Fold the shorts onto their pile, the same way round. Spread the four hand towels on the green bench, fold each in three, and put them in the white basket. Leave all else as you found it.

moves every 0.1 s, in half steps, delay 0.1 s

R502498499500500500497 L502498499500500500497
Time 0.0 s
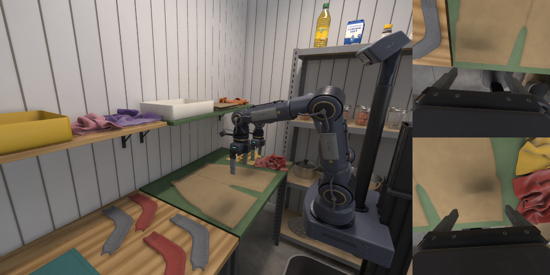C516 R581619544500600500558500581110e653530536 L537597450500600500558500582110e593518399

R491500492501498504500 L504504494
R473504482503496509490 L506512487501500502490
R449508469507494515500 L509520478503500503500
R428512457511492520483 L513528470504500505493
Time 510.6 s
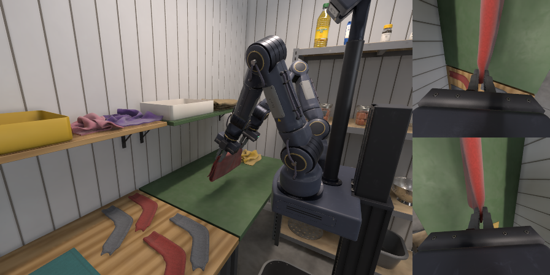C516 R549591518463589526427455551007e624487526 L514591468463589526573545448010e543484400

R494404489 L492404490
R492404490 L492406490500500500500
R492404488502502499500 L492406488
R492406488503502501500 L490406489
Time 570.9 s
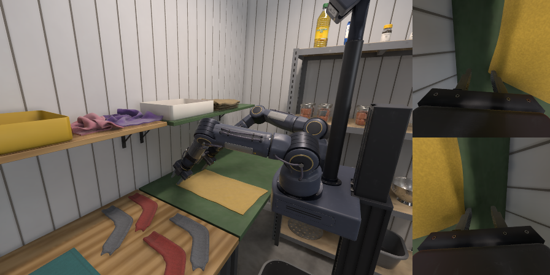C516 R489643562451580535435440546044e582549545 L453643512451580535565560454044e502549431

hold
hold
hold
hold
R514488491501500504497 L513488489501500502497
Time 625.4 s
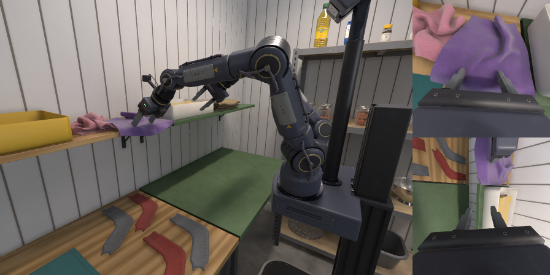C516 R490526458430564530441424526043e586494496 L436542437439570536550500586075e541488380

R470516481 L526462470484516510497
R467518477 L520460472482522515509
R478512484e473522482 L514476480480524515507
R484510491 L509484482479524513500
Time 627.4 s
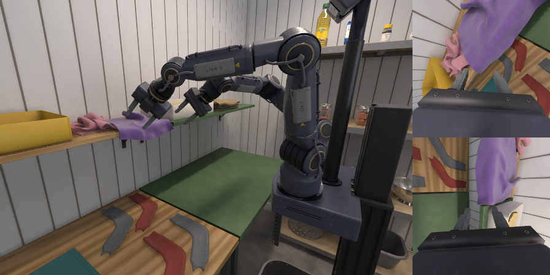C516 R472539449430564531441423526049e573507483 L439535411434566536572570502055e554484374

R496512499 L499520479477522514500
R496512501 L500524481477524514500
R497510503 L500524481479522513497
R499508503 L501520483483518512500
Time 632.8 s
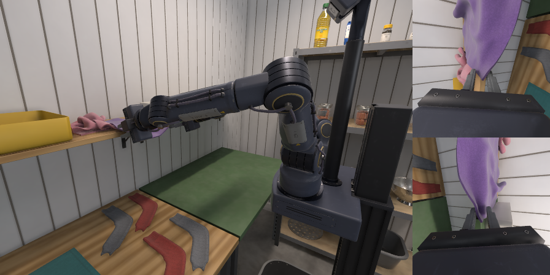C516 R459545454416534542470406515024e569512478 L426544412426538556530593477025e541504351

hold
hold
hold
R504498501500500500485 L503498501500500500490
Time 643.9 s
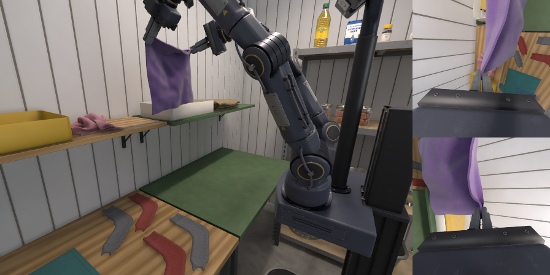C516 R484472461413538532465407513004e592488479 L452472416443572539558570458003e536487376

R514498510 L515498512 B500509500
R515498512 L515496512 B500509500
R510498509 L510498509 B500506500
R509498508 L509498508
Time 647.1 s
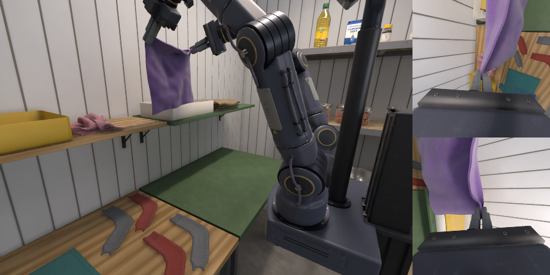C516 R484472460413538532465407513004e597483476 L452472415443572539558570458003e529483355

R512498511 L512498511 B500506500
R510498509 L510498509 B500506500
R509498508 L509498508 B500505500
R508498506 L508498506 B500504500
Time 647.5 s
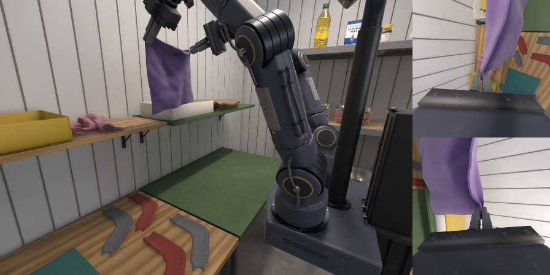C516 R484472460413537532465407513004e598483475 L452472415442572539558570458003e528483353

R508498506 L508498506 B500503500
hold
hold
hold
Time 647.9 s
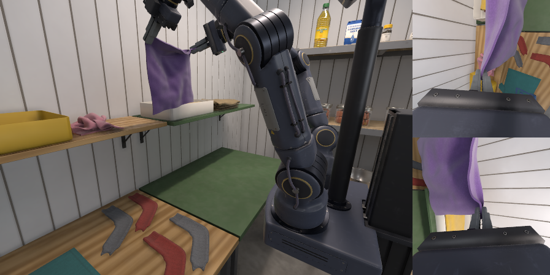C516 R484472460413538532465407513004e598483474 L452472415443572539558570458003e527483352

hold
hold
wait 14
R501498502 L501498502 B499500500
R496498506 L496498506 B495500500
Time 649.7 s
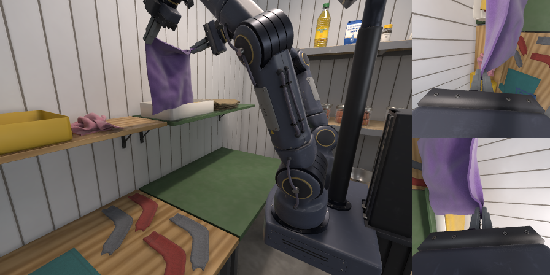C516 R484472460413538532465407513004e598483474 L452472415443572539558570458003e527483352

R491498510 L491498510 B491500500
R489498510 L489498510 B489500500
R487498511 L489498510 B489500500
R487500511 L487500511 B490500500
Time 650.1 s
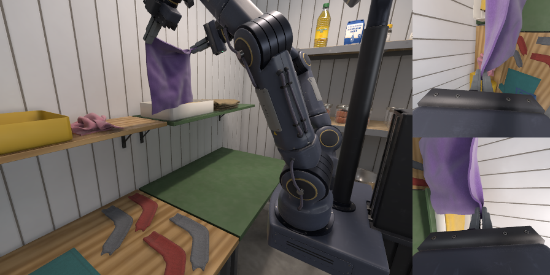C516 R484472460413538532465407513004e599484472 L452472415443572540558570458003e527484354

R492498507 L492498507 B493500500
R497498505 L497498505
L503496503
R504500505 L504500505 B500502500
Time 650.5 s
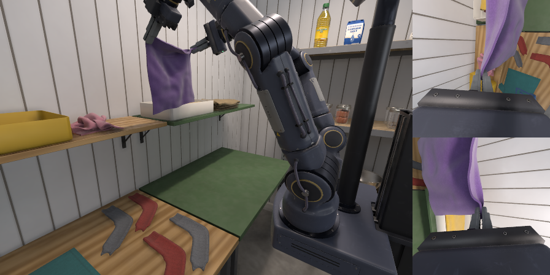C516 R484472460413537532465407513004e599484471 L452472415443572540558570458003e528484355

R508498506 L506500506 B500503500
R509496503 L509498503 B500504500
R510498505 L510496505 B500505500
R510498511 L511498509 B500507500
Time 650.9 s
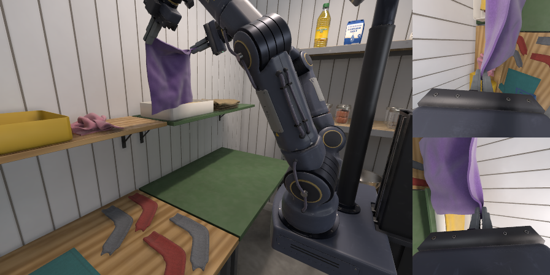C516 R484472460413538532465407513004e600484471 L452472416442572539558570458003e527484354

R511498513 L510498511 B500508500
R513498513 L513498513 B500508500
R515498514 L514498516 B500509500
R516498516 L517498518 B500510500
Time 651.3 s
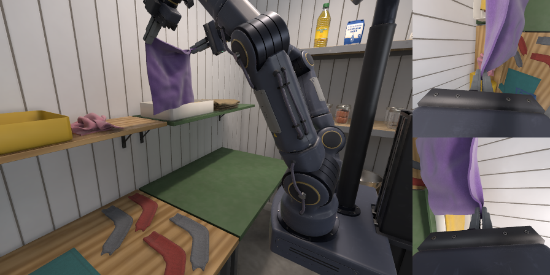C516 R484472460413538532465407513004e600484469 L452472415443572539558570458003e526484352

R517498518 L517500518 B500512500
R517498518 L517500518 B500513500
R517500520 L517498518 B500513500
R518498523 L520498523 B500514500
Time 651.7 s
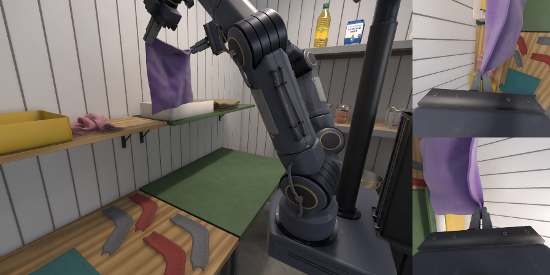C516 R484472460413538532465407513004e602483466 L452472415442572539558570458003e523484349

R521498525 L521498525 B500514501
R520498523 L521500525 B500515501
R521498525 L520498523 B500516500
R522498526 L521498525 B500517500
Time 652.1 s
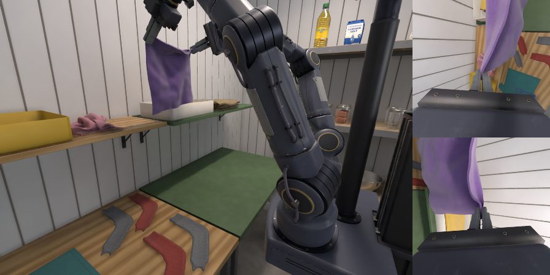C516 R484472461413538532465407513004e603483463 L452472415442572539558570458003e520483346

R523498526 L522498526 B500517500
R523500526 L524498528 B500517500
R522498526 L523498526 B500517500
R522500528 L524500528 B500518500
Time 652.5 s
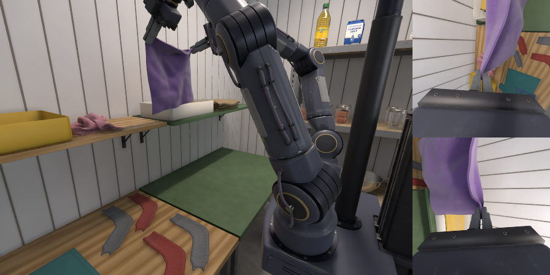C516 R484472460413537532465407513004e605483459 L452472415442572539558570458003e517483344

R524498528 L522500528 B500518500
R523498526 L521498525 B500518500
R524498528 L523498526 B500518501
R522498528 L524500528 B500518500
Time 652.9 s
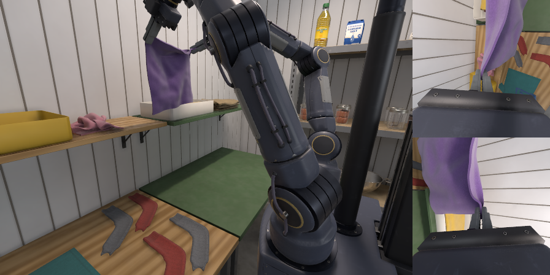C516 R484472460413537532465407513004e606482453 L452472415442572539558570458003e513483342

R522498526e518502504 L522498526 B500518500
R522498526 L522498526 B500517500
R522500526 L522500526 B500517500
R523498524 L523498526 B500516500
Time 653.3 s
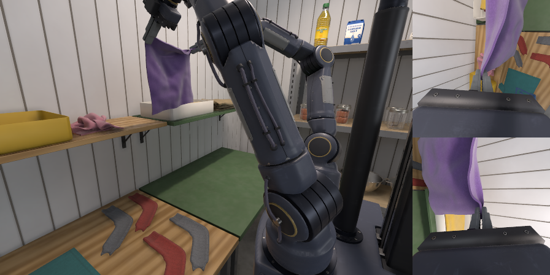C516 R484472460413537531465407513004e606482447 L452472415442572539558570458003e510483340

R523498524 L523498524 B500517500
R520498523 L520498521 B500516501
R518498521 L518498521 B500515500
R518498521 L518498521 B500514500
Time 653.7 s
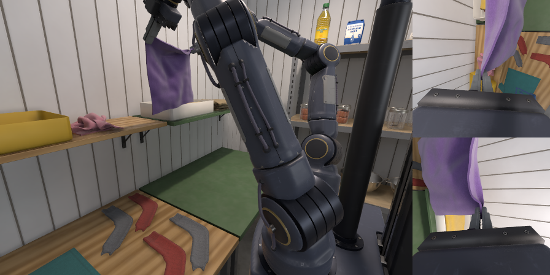C516 R484472460413538531465407513004e606482438 L452472415442572539558570458003e507483339

R518498521 L518500521 B500514500
R517498520 L517498518 B500513500
R515500514 L516500516 B500512500
R516500516 L516500516 B500511500
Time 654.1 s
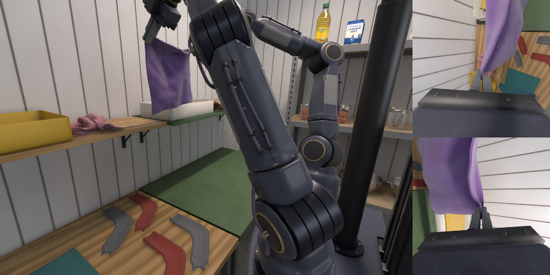C516 R484472460413538531465407513004e606482433 L452472415442572539558570458003e505484339

R513498514 L513498514 B500510500
R513498513 L513498513 B500509500
R512498511 L510500511 B500508501
R510498509 L510498509 B500507500
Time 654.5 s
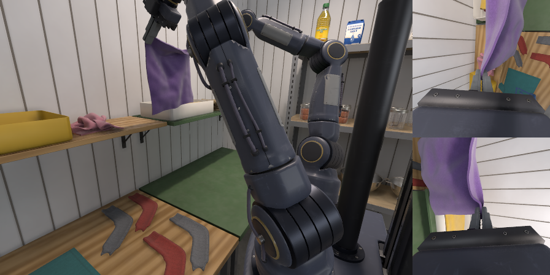C516 R484472460413537531465407513004e605481427 L452472415442572539558570458003e504484339

R509498508 L509498508 B500506500
R508498506 L508500506 B500505500
R508498504 L505498503 B500504500
L504498501 B500503500
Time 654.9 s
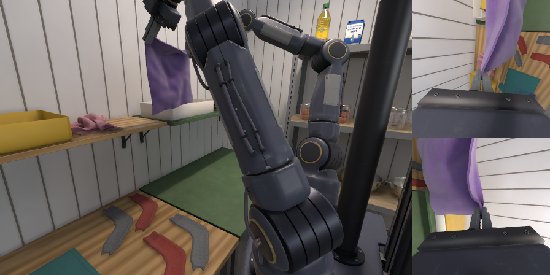C516 R483472460413538531465407513004e605481426 L452472415442572539558570458003e503485339

hold
R502500499
hold
hold
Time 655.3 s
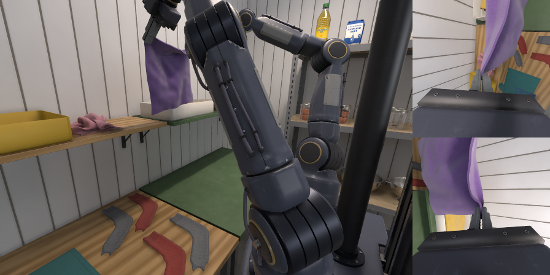C516 R483472460413538531465407513004e605481425 L451472415442572539558570458003e503485339

hold
hold
hold
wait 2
R489496491501502502500 L489498493503500503500
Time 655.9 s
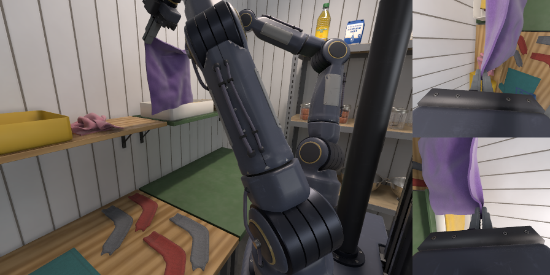C516 R483472460413538531465407513004e605481425 L452472415442572539558570458003e503485339

R477496487501506504500 L477498489504500507500
R458496482501508504500 L459498484507500508500
R446494484504510505500 L449496486510502511500
R437494489504512507500 L441496493511502513500
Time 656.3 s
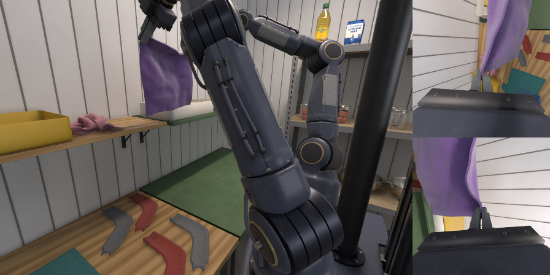C516 R477472458414536535467407514003e598482430 L445472413439567542555574461003e500484332

R434494493503512508500 L438494498513500514500
R437496500503512508500 L439496506513500514500
R440498510504512507500 L441496512512500517500
R440500516505510509500 L443498519512500517500
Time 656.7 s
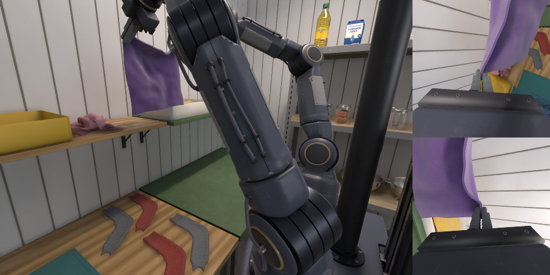C516 R465471457415532542472405514003e587484433 L434471413434559547548581466003e497485329

R441502520505508509500 L443502524512500517500
R443506524504508507500 L443506526512500517500
R443506526504508507500 L444508527512500517500
R444508527504508507500 L446508529511500515500
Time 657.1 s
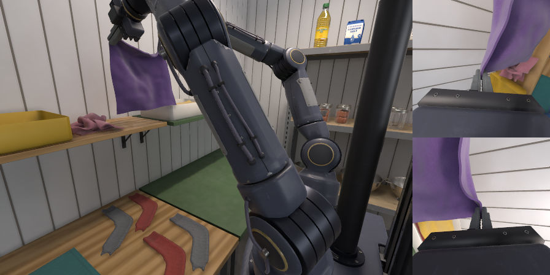C516 R452472462417526549477404513003e573487435 L421472418428546551538589473003e494487329

R446508529504508507500 L447508531511500515500
R447508531504506507500 L448508532511500515500
R448508532505504509500 L448510532511500515500
R450510532505502509500 L450510534509500514500
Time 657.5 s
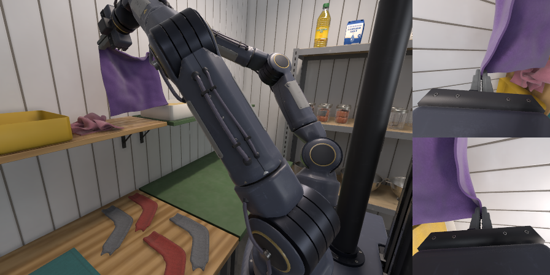C516 R440474468418521554482402512003e560491435 L409474425423534554528594480003e489490333

R450512534504502507500 L452510533509500514500
R450512534504504507500 L451512536509500514500
R450514534504504507500 L450514534511500515500
R452518533505502509500 L452518533511500515500
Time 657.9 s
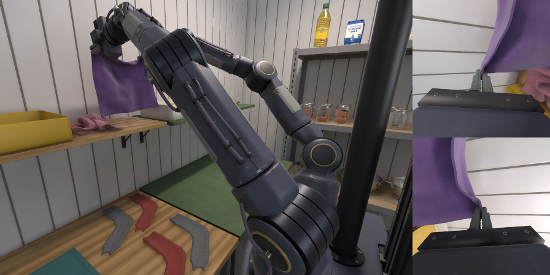C516 R429477475419516556487401509003e549498434 L398477432421524556519597486003e485496340

R454522532505502509500 L456522532511500515500
R460530531504502507500 L460530531509500514500
R464536525504502505500 L464536525508500510500
R476536517504500505500 L476534517504500507500
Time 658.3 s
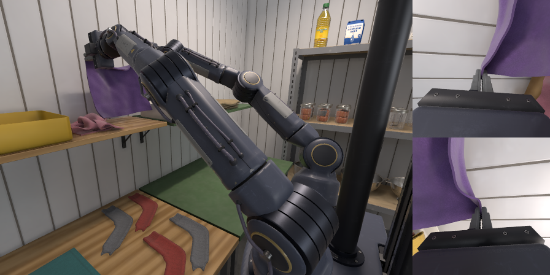C516 R418483483419510558492401506003e534509432 L387483440419511558509599494003e480505349

R490528508504500505500 L488528508504500505500
R501514502 L501516502
hold
hold
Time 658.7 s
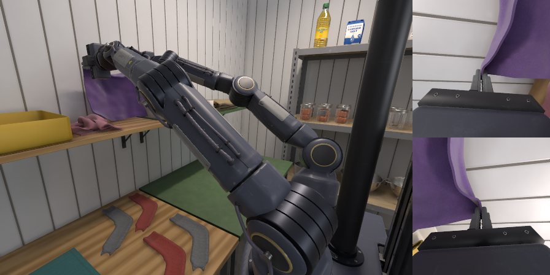C516 R415488485419507558495400504003e534510433 L384488442419507558506600496003e479506349

hold
hold
R506500498
L503498497
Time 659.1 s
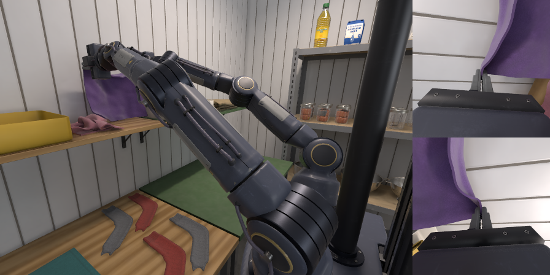C516 R414488485419507558494400504003e534510433 L384488442419507558506600496003e479506349

L503498497501500502500
hold
hold
hold
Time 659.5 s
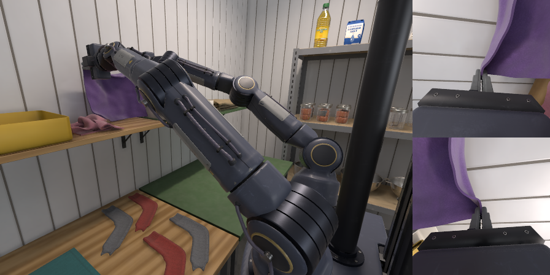C516 R415488485419507558494400504003e535510433 L384488442419507558506600496003e479506349

R502508499499500498500e494514506 L502508499499500498500
R501520502499500496500 L502520499497500497500
R499534503496500495500 L501534502496500495500e489512499
R500544500496500493500 L503542501496500493500
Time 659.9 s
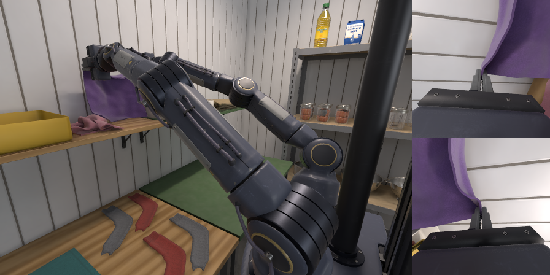C516 R414490486419509558493400505003e534511434 L384490442419508558507600495003e479506349

R505550496492500490500 L503550497492500488500
R511548494489500485500 L508550493489498487500
R519546487488502483500 L519546487488500483500
R526544483487502481500 L526544483487500481500
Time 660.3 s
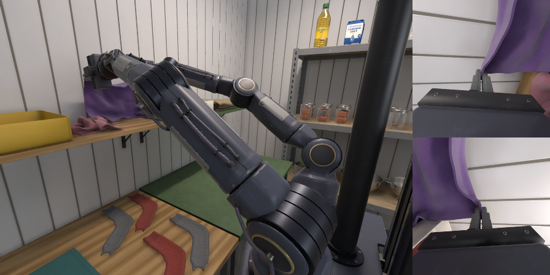C516 R414500485420518557486402510003e536512437 L384500443420517557514598490003e477507347

R529540480485504480500 L528540478485500480500
R532540476485504480500 L533540478485500480500
R532536476485504482500 L532536476487500481500
R534534476485504482500 L534534476487500481500
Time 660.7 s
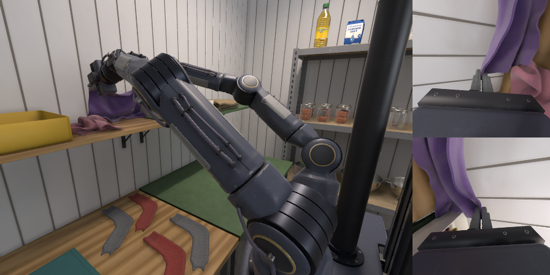C516 R419509482425534556473406520003e539509438 L389509439423534554527594480003e478503343

R535534473485504482500 L535534473487500481500
R533534474488504483500 L533534474488500483500
R534534476489504485500 L533534474489500485500
R534534476489504485500 L534534476489500485500
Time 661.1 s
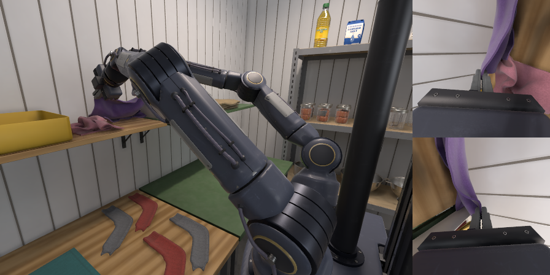C516 R426516477431548555463412530003e543506438 L396516434428547551539588473003e479500338

R535534478489504485500 L532532476489500485500
R533534478487504487500 L532534476489500485500
R530536477489502487500e508502512 L532536476490500484500
R530536477489502487500 L532538476491500486500
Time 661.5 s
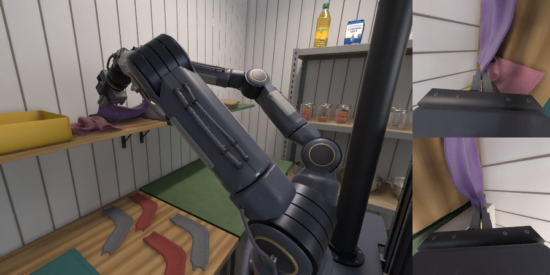C516 R432524472438559552455419538003e546503439 L402524429434559546548581466003e480498334

R530536477490502489500 L530536477491500486500
R528536478490502489500 L528536478492500488500e494502489
R523530482492502490500 L524530483492500490500e493506492
R516522486493502492500 L517522488494500494500
